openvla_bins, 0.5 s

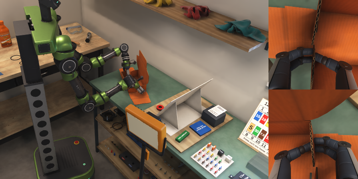R 68 9 2202, 57 49 66, 35 57 -74, 0, tips 0 -7 128, 12 8 130, -12 8 130. L -62 -117 2349, 1 80 60, 27 58 -77, 0, tips 0 7 128, 12 -8 130, -12 -7 129. Base. Camera 1315, 5 -81 -59

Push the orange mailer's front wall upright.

127 128 128 122 132 141 0 128 128 128 128 128 128 128 128 128 130 135 134 123 116 144 0 128 128 128 128 128 128 128 128 128 128 128 128
